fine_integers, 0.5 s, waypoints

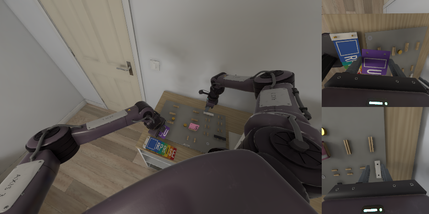R 431 -586 76, -2 2 -100, 68 -73 -3, 32. L 407 -169 122, 15 -27 -95, 53 -79 31, 78. Base. Head -26 51. Camera 124 -38 754, 56 -27 -79, -44 -90 0
43112,-58579,7611,-28988,-11347,117,3205,40713,-16920,12175,27157,8196,988,7848,0,0,0,-4503,8988

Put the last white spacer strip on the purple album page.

42924,-59389,5326,-29161,-11710,49,3205,36893,-10477,8352,29282,11426,241,6848,-1,-1,2,-4499,8989
